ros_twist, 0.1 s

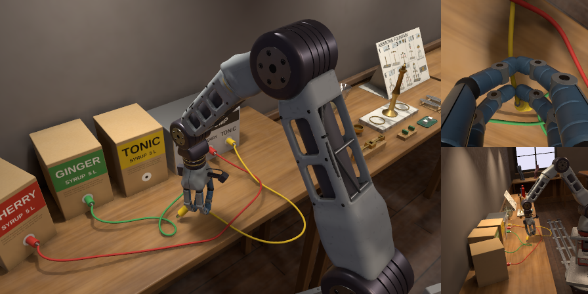R 487 -425 940, -6 5 -100, 63 77 0, 0, tips 18 -1 147, 18 7 148, -18 8 148, -18 -7 148. Base. Camera 659 304 1682, -24 -77 -58, -95 30 0

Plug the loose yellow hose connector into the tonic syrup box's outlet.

twist: {linear: {x: -0.056, y: -0.026, z: 0.027}, angular: {x: 0.02, y: 0.02, z: -0.28}}
gripper: {position: 0.000}
thumb: {thumb_x: 0.000, thumb_y: 0.000, thumb_z: 0.000}
index: {index_x: 0.000, index_y: 0.000, index_z: 0.000}
middle: {middle_x: 0.000, middle_y: 0.000, middle_z: 0.000}
ring: {ring_x: 0.000, ring_y: 0.000, ring_z: 0.000}
cmd_vel: {linear: {x: 0.000, y: 0.000}, angular: {z: 0.00}}
